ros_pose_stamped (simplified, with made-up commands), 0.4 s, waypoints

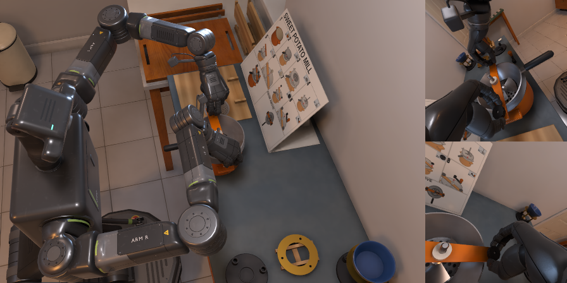R 468 28 151, 3 -2 -100, 92 -39 4, 21, tips 15 28 124, 23 64 125, 5 64 125, -10 43 56, -22 42 51. L 459 224 151, 1 -5 -100, -20 98 -5, 21, tips 15 -27 124, 24 -63 125, 6 -63 125, -10 -43 56, -22 -41 51. Base. Camera 306 -509 1182, 11 50 -86, 98 -20 1
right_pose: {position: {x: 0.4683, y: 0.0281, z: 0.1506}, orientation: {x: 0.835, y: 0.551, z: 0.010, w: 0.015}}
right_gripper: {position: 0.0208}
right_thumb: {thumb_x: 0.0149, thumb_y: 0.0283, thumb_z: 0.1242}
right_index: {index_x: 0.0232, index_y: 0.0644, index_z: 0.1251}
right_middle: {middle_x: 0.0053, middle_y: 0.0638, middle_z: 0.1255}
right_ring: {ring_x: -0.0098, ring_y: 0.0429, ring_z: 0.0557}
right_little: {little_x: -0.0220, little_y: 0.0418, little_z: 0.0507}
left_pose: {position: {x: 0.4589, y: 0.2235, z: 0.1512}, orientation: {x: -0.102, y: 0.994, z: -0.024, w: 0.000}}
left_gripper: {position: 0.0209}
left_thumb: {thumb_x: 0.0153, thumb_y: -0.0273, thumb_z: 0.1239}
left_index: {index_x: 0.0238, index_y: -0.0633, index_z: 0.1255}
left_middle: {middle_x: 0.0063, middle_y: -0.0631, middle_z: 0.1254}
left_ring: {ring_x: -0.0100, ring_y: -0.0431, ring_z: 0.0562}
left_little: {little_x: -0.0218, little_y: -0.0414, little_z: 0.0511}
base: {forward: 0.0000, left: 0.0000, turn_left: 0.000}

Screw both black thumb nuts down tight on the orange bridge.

right_pose: {position: {x: 0.4682, y: 0.0289, z: 0.1519}, orientation: {x: 0.703, y: 0.711, z: 0.011, w: 0.014}}
right_gripper: {position: 0.0244}
right_thumb: {thumb_x: 0.0149, thumb_y: 0.0271, thumb_z: 0.1242}
right_index: {index_x: 0.0235, index_y: 0.0669, index_z: 0.1253}
right_middle: {middle_x: 0.0052, middle_y: 0.0660, middle_z: 0.1258}
right_ring: {ring_x: -0.0099, ring_y: 0.0431, ring_z: 0.0554}
right_little: {little_x: -0.0216, little_y: 0.0415, little_z: 0.0510}
left_pose: {position: {x: 0.4585, y: 0.2250, z: 0.1510}, orientation: {x: -0.309, y: 0.951, z: -0.017, w: 0.002}}
left_gripper: {position: 0.0243}
left_thumb: {thumb_x: 0.0156, thumb_y: -0.0254, thumb_z: 0.1239}
left_index: {index_x: 0.0239, index_y: -0.0659, index_z: 0.1253}
left_middle: {middle_x: 0.0063, middle_y: -0.0643, middle_z: 0.1254}
left_ring: {ring_x: -0.0101, ring_y: -0.0434, ring_z: 0.0561}
left_little: {little_x: -0.0214, little_y: -0.0414, little_z: 0.0511}
